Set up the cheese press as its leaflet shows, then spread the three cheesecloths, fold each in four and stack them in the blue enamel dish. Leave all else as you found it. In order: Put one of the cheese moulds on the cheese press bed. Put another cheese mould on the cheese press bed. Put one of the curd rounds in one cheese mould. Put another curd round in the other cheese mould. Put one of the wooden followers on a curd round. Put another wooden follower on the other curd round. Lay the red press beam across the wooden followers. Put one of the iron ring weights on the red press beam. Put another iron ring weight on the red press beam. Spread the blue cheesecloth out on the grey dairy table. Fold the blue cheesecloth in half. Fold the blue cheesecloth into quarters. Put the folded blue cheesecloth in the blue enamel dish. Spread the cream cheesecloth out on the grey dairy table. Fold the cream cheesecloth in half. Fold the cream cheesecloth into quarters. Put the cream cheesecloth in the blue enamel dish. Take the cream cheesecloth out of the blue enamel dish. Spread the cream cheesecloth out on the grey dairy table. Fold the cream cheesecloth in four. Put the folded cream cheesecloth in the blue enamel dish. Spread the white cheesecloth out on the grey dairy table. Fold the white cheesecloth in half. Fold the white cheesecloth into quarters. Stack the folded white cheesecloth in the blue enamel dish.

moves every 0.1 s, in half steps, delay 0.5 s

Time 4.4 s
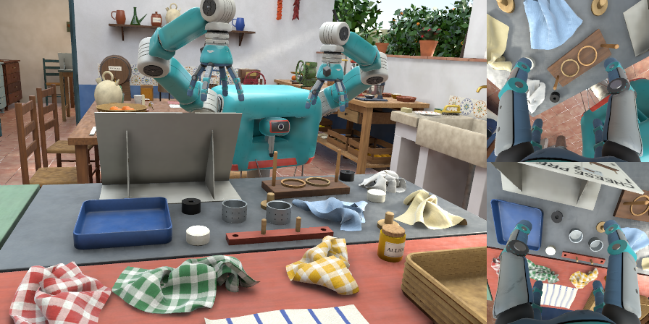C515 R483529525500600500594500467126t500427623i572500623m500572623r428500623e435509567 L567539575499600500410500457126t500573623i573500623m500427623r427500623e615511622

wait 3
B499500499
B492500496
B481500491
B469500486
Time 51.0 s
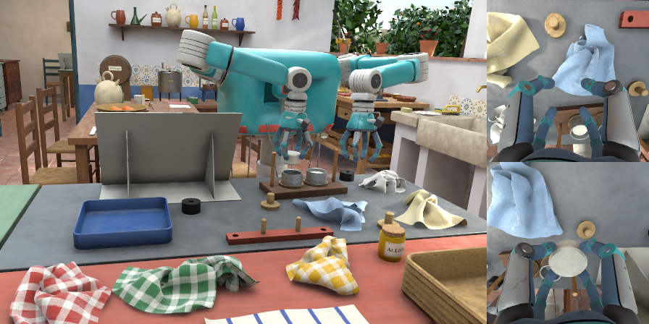C515 R542571544500600500415500552050t500468623i532500623m500533623r468500623e472501543 L588571535500599488448490415055t500535623i535500623m500466623r466500623e637510594

R495518571 L529530441492500500500
R495536546t500504500i494499499r507499498 L520542460
R497548522i494499499r507499498 L512550478
R498546508i494499498r507499498e513526499 L504546493
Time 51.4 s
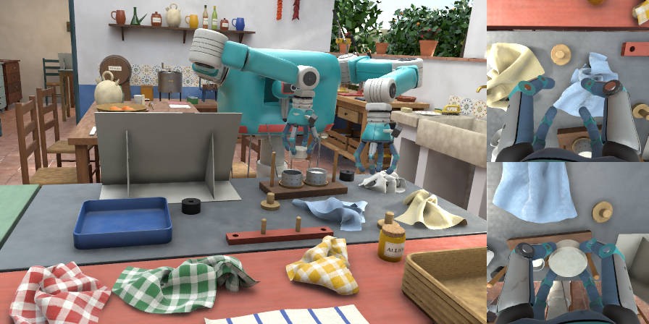C515 R546571560500600500415500552050t500468623i532500623m500533623r468500623e477500544 L595576520501598482448485416055t500535623i535500623m500466623r465500623e631515591

R499534504 L500532498
R500516502 L501516502
Ri494499498r506499498
Ri494499498r506499498 L500496502
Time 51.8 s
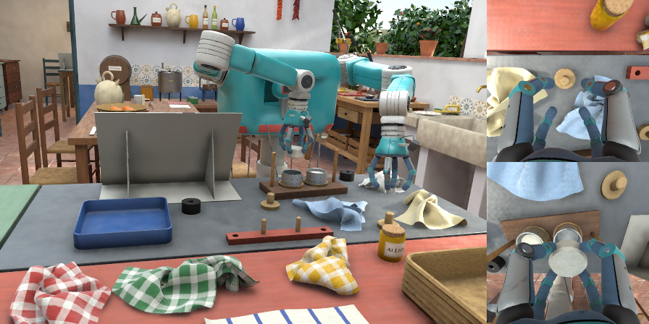C515 R545577572500600500415500552051t500468623i532500623m500533623r468500623e482504543 L601584509500598478448481417056t500535623i535500623m500466623r465500623e622522588

Ri494499499r506499498
Ri494499498r507499498
Ri494499499r507499499
R500498500i494499498r507499498 L500500502t500495500i495500500m500505500r505500500
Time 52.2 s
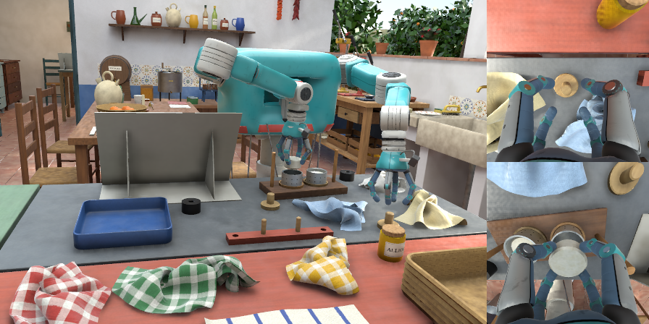C515 R545583573500600500415500553051t500468624i532500623m500533623r468500623e483507543 L601591508500597478448481417056t500535623i535500623m500466623r465500623e621525588

R500502500i494499498r507499498 L500506502
R500508500i494499499r507499498 L500514502i495500500m500505500
R500512500i494499499r506499498 L500520500498500500500i496500499m500504499r503500499
R500514500i494499499r506499499 L500524500t500495499i493500498m500507498r507500498
R500514502i494499498r506499498 L500524500t500499500i497500500m500502500r502500500
R500514502t500504498i494499498r507499498 L502522500t500496499i494500499m500506499r506500499
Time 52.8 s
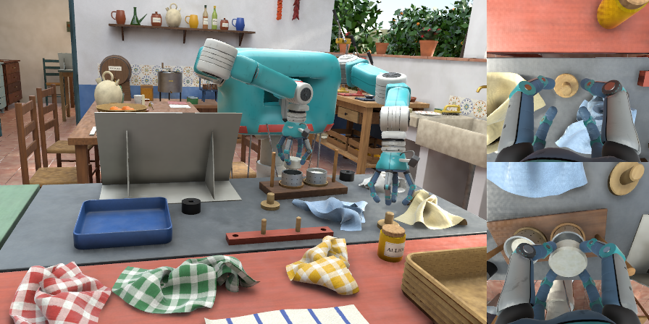C515 R545584573500600500415500553050t500468624i532500623m500532623r468500623e483507543 L601592508500597477448481417049t500531623i532500623m500468623r468500623e620526588

R500512502i494499498r507499498 L500520502498500500500t500501500i503500501m500497501r498500501
R500510502i494499499r507499499 L500516502t500501501
R500506502i494499499r506499498 L500512500t500502501i504500501
R500502502i494499498r506499498 L500506500
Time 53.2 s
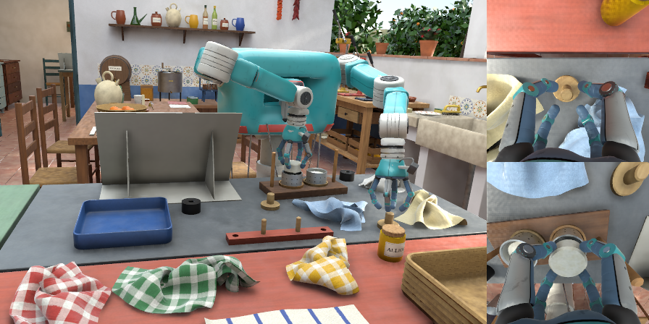C515 R545587572500600500415500552050t500468624i532500623m500532623r468500623e483509543 L601597507500597477448480417040t500527623i526500622m500474622r474500622e618529589

Ri494499498r507499498
R500498502i494499498r506499498
Ri494499499r507499499
Ri494498499r507498499
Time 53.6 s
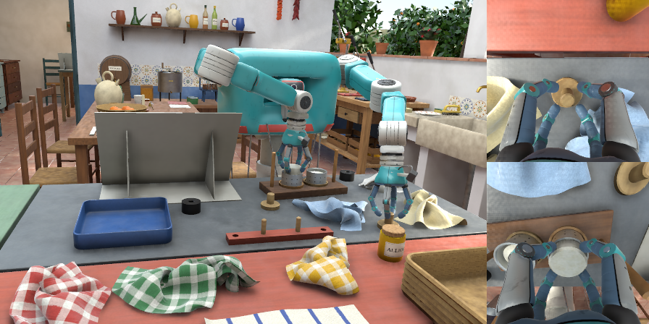C515 R545590572500600500415500552050t500468623i532500623m500532623r468500623e483511543 L602601507500597476448480417043t500528623i528500623m500472623r472500623e616532589

Rt500502499i497499499m500497499r503499499 Lt500495500i495500500m500504500r504500500
Rt500499500i500500499m500499500r500500499
Rt500498500i501500500m500502500r498500500 Lt500495500i495500500m500504500
Rt500497500i503500500m500503500r497500500 Lt500495500i495500500m500505500r504500500
Rt500496500i504500500m500504500r496500500 Lt500495500i495500500r504500500
Rt500496500i504500500m500504500r496500500 Lt500495500i495500500m500505500r504500500
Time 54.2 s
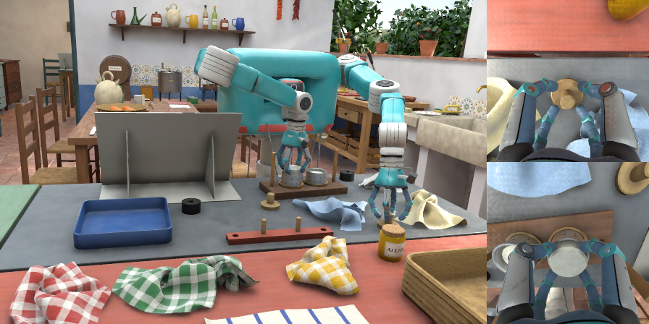C515 R545590572500600500415500553050t500468623i532500623m500532623r468500623e484512543 L601602507500597476448480417043t500528623i528500623m500471623r472500623e616532589

Ri504500500 Lt500495500i495500500m500505500r504500500
Rt500498500m500502500r498500500 Lt500495500i495500500m500505500r504500500
Lt500495500i494500500m500505500r504500500
Lt500495500i494500500m500505500r504500500
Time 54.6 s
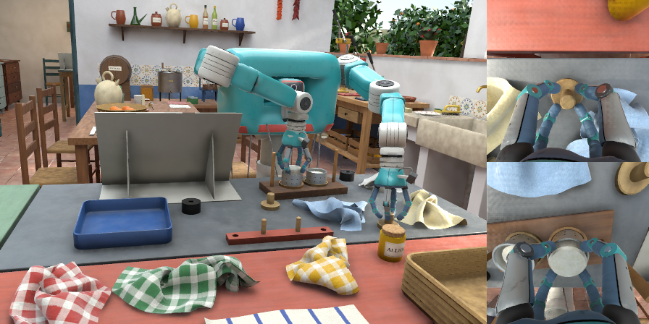C515 R545590572500600500415500553055t500466623i534500623m500535623r466500623e484512543 L601602507500597476448480417032t500522623i523500623m500476623r476500623e616532589

Lt500500499i494500500m500500499r504500501
Lt500497498i496500498m500504498r503500499
Lt500492496i490500494m500511495r509500495
Lt500488494i485500490m500517492r515500491
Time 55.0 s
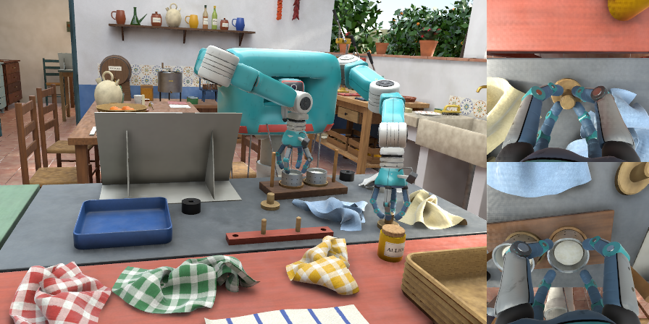C515 R545590572500600500415500552062t500462623i538500623m500538623r462500623e484512543 L601602507500597476448480417021t500516623i517500623m500481623r481500623e616532589

Lt500488494i483500490m500517491r516500491
Li484500491
Li485500492
hold
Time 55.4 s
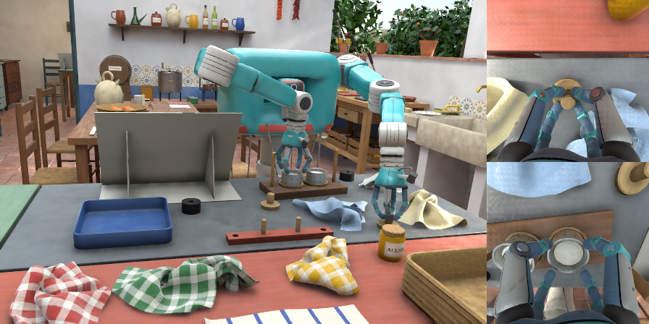C515 R545590572500600500415500553062t500462623i538500623m500538623r462500623e484512543 L601602507500597476448480417018t500514623i514500624m500483623r483500623e616532589

hold
R500482502t500504500i496500500m500495500r505500500
R500464502 L500494502
R500446500t500504500i496500500 L499478504
R500434500t500504500i496500500m500495500r504500500 L499456504
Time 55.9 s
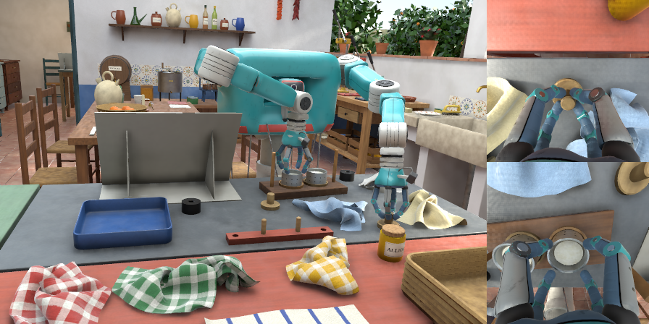C515 R545590572500600500415500553062t500462623i538500623m500538623r462500623e484512543 L601602507500597476448480417016t500513623i513500623m500483623r483500622e616532589

R500428502t500504500i496500500m500496500r504500500 L499432506
R498428500t500504500i496500500 L494416509
R494432492t500502500i496500500m500496500r504500500 L487414519
R488440481t500506499i491500498m500490498r509500498 L477424536
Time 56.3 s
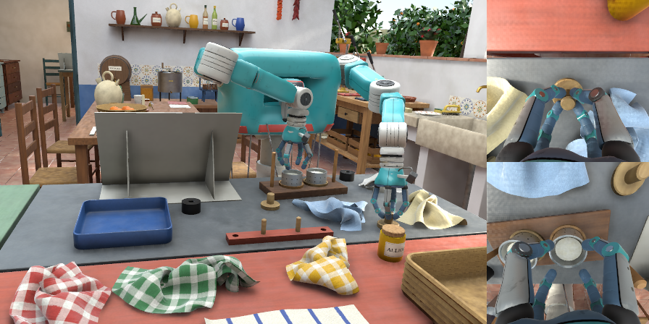C515 R545584572500600500415500553055t500465623i535500623m500534623r466500623e483508543 L601600507500597476448480417016t500513623i513500623m500483623r483500622e617531589

R478462464t500501500i499500500m500498500r502500500 L465442551
R469484449i501500501m500502501r498500501 L456458561
R465496442t500498501m500505501r496500501e451498500 L450468568500500500500
R465500440e454496503 L450472570
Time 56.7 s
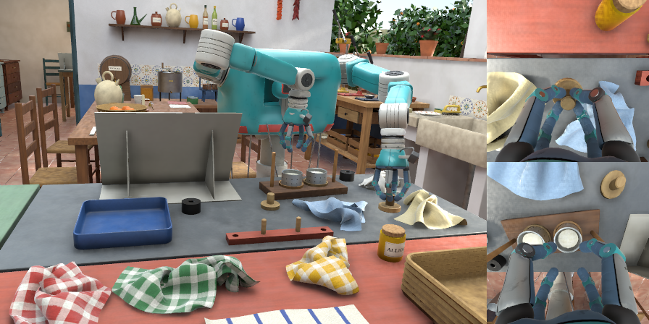C515 R544569571500600500415500552047t500470623i531500623m500530623r470500623e479499544 L600585509501597476448480417016t500513623i513500623m500483623r483500622e625521589

R467502442e458506502 L450474570
R467504442e458510502 L450476570
R465504442 L452474571m499516492r516500491
R466510444 L453478575
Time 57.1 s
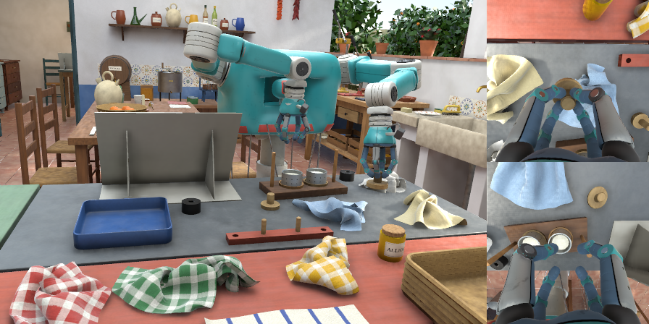C515 R539564561500600500415500552043t500471623i529500623m500528623r471500623e469496544 L591575522501597476448480417016t500513623i513500623m500483623r483500622e634512592

R470520447 L457482576m499516492e505476505
R472534454 L460486579m499516492
R481550469 L463490582500500500500m499516492
R490560483 L469492583m499516492
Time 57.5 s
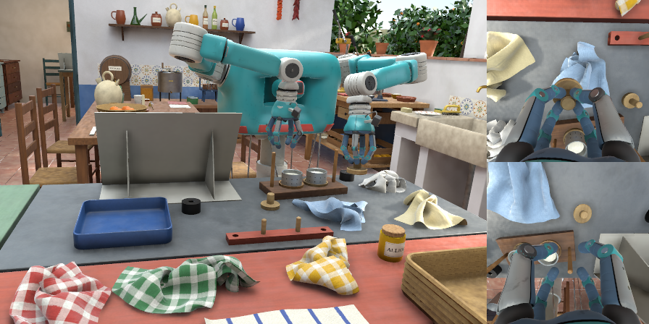C515 R531566548500600501415500552046t500471623i530500623m500530623r470500623e460497545 L581570537501597476448480417016t500513623i513500623m500483623r483500622e637507594

R495564495 L473496584m499516492
R498564500 L475500585i485499492m498516492
R500566502 L475502585i485499492m498516492r516499491
R499566504 L476508581i485499492m498516492r516499491
